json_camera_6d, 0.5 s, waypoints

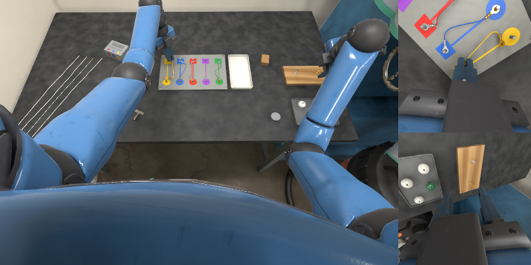R 421 -227 663, 17 -4 99, -18 -98 -1, 50. L -128 -330 849, 16 46 87, -74 64 -20, 3. Camera 702, 0 -40 -92
{"right": {"position": [0.421, -0.227, 0.663], "rotation": [-0.968, 0.181, 0.172, -0.185, -0.983, -0.008], "gripper": 0.050}, "left": {"position": [-0.128, -0.330, 0.849], "rotation": [0.652, 0.612, -0.448, -0.740, 0.642, -0.201], "gripper": 0.003}}

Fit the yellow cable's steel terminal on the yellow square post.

{"right": {"position": [0.421, -0.226, 0.662], "rotation": [-0.969, 0.181, 0.171, -0.185, -0.983, -0.008], "gripper": 0.050}, "left": {"position": [-0.127, -0.325, 0.858], "rotation": [0.652, 0.608, -0.453, -0.740, 0.640, -0.207], "gripper": 0.000}}
